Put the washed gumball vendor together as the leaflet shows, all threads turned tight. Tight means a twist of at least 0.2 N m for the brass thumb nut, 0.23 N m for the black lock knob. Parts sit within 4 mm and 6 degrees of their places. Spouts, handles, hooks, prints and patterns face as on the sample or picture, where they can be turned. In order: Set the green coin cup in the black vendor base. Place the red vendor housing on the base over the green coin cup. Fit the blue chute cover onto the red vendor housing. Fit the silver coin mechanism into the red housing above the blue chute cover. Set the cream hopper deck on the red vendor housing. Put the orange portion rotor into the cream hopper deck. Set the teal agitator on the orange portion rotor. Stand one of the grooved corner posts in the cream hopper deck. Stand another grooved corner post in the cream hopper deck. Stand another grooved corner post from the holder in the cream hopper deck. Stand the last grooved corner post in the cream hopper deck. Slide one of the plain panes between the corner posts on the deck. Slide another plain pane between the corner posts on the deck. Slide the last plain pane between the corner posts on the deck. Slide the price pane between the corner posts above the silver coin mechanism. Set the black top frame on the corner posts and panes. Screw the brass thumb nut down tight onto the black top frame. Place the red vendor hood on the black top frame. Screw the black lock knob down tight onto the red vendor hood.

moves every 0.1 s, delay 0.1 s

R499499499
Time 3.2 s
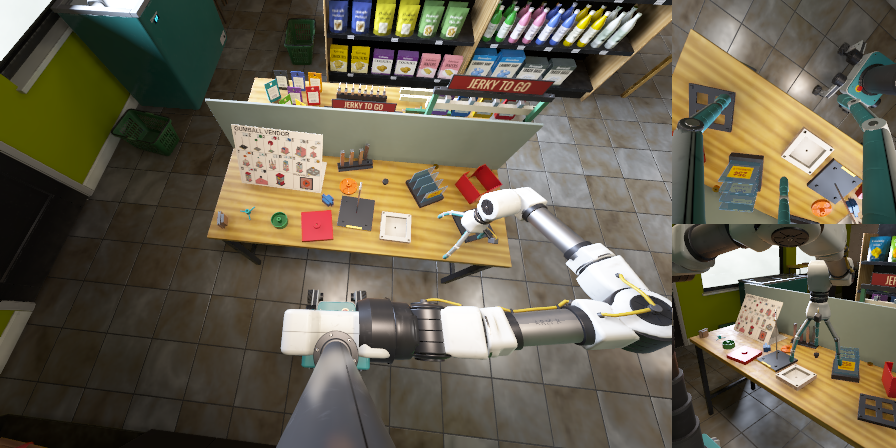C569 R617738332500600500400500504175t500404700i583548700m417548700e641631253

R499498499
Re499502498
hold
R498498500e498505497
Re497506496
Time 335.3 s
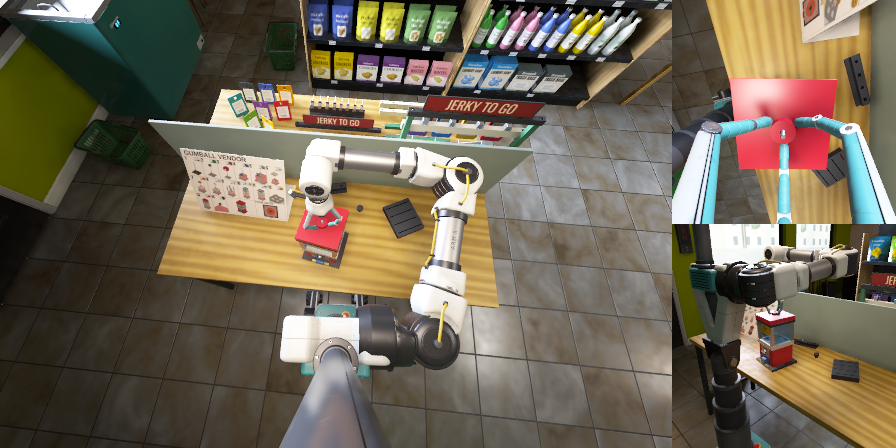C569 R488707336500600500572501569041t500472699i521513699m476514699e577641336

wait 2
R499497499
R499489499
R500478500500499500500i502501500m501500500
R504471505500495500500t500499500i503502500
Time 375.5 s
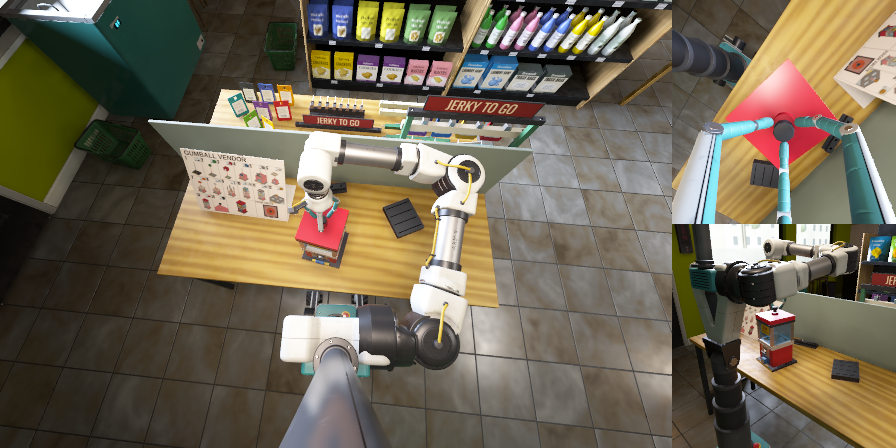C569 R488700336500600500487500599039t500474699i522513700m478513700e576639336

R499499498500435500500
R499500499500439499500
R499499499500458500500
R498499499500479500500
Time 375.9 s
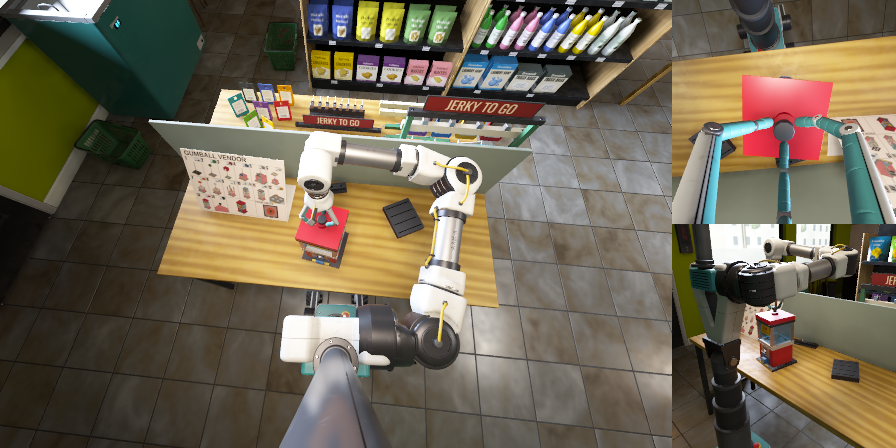C569 R488700336500600500420500560039t500474699i522513700m478513700e576641337

hold
hold
hold
hold
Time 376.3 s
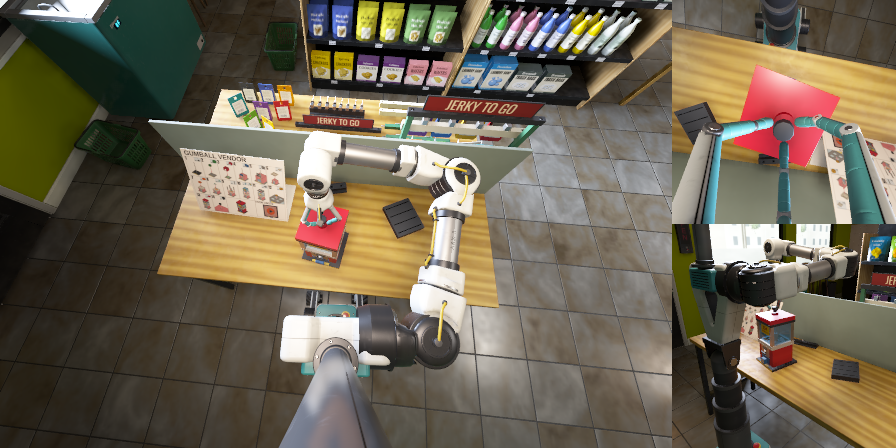C569 R488700336500600500410500544039t500474699i522513700m478513700e576642337

hold
Rt500504500i495497500m505497500
hold
Rt500504500i495497500m505497500
Rt500499500i495497500m505497500
Rt500502500i496498499m504498499
Rt500507498i491495497m509495497
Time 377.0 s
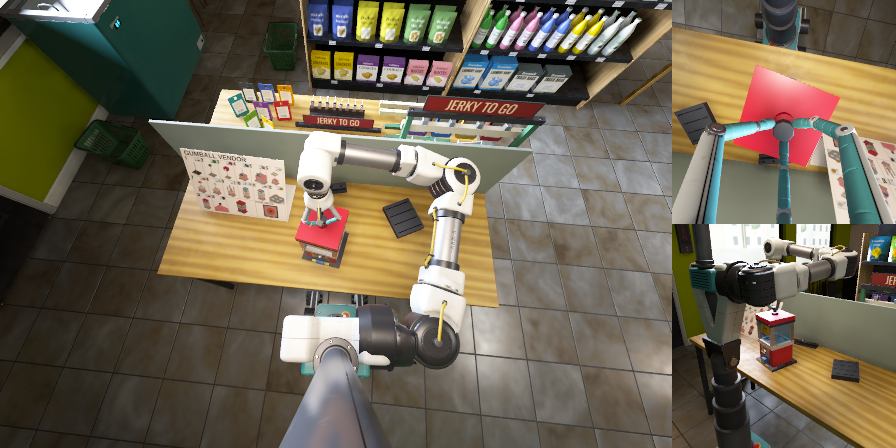C569 R488700336500600500410500544030t500477699i518510700m482510700e576642337

R500499498500512499500i490495496m509495496
R500499498500533499500
R499499499501552500500m509494497
R499499499501562500500t500505499i491495497e505491498
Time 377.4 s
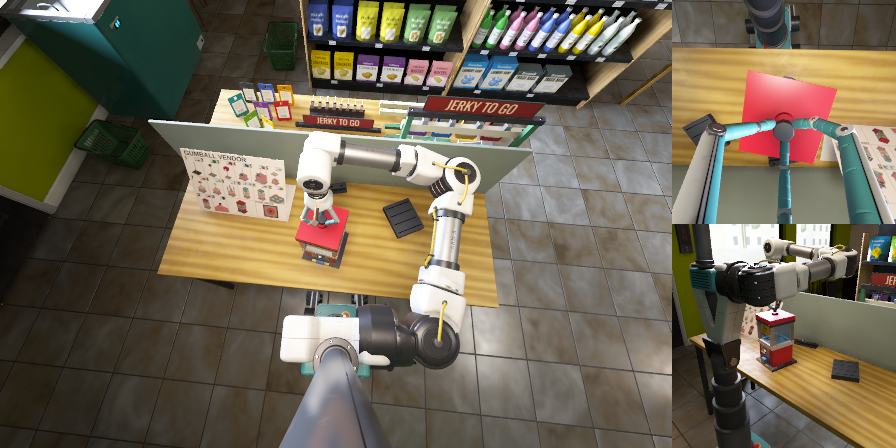C569 R489700336500600500423501564028t500479699i517510700m483511699e576642337

R499499499500564500500
R499499499500565500500
R499499499500565500500
R499499498501565500500e503489497
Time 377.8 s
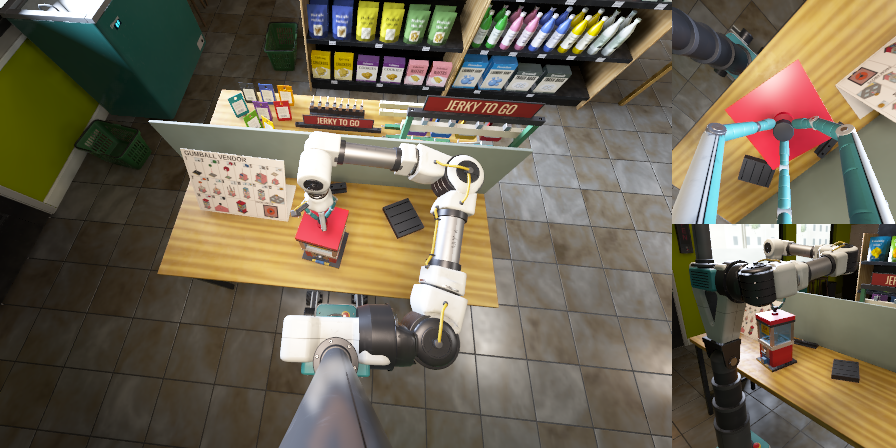C569 R489701336500600500492500600028t500479699i517510700m483510700e576639336

R499499498500565500500
R498499498500565500500
R498499499500565500500
R498499499501565500500
